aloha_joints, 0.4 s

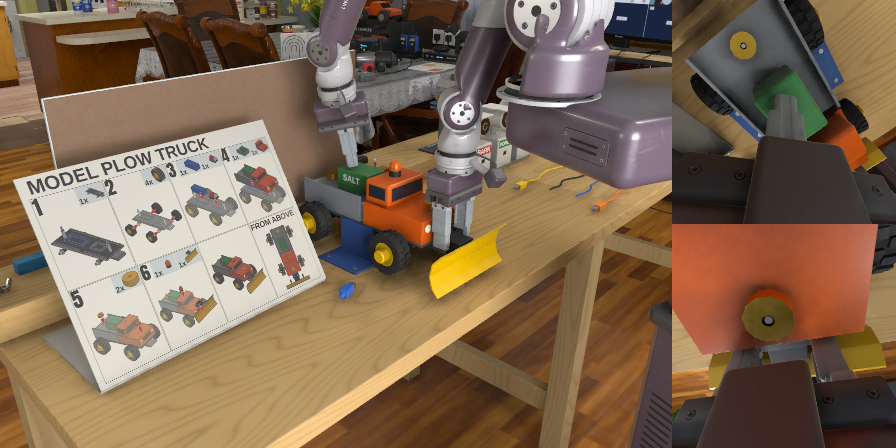R joints -65 67 4 89 1 20 43, 240 205 879, -1 0 -100, 37 -93 0, 48. L joints 23 31 46 73 27 34 -69, 458 297 969, 9 -24 -97, -40 -90 18, 0. Torso joints 841. Base. Camera -576 747 1329, 85 -34 -40, -38 -93 -2
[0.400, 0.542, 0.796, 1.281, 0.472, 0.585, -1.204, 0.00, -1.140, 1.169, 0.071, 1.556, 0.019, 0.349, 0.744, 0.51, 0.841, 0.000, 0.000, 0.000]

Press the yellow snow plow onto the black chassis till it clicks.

[0.449, 0.305, 0.921, 1.490, 0.541, 0.509, -1.335, 0.00, -1.138, 1.178, 0.065, 1.542, 0.024, 0.370, 0.737, 0.40, 0.842, 0.000, 0.000, 0.000]
